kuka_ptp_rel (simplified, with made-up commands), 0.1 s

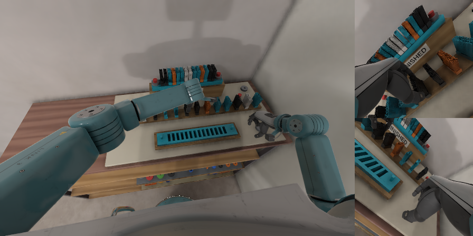R joints -9 24 22 121 33 -75 -5, 384 -394 840, 0 0 -100, 100 0 0, 32, tips 15 14 124, 15 79 125, 6 43 75. L joints 70 -14 -85 54 27 -72 76, 547 -120 862, 0 0 -100, -100 0 0, 28, tips 15 -16 124, 15 -76 125, 6 -44 70. Torso joints 325. Base. Camera 133 -11 1370, 56 -9 -82, -15 -99 0

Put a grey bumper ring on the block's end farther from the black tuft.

R: GRIP(31.7)
L: PTP_REL {A1 2.09, A2 0.64, A3 -0.35, A4 2.15, A5 2.07, A6 -1.71, A7 0.43}
L: GRIP(13.6)
L: SET_middle({middle_x 0.0, middle_y 0.0, middle_z -0.9})
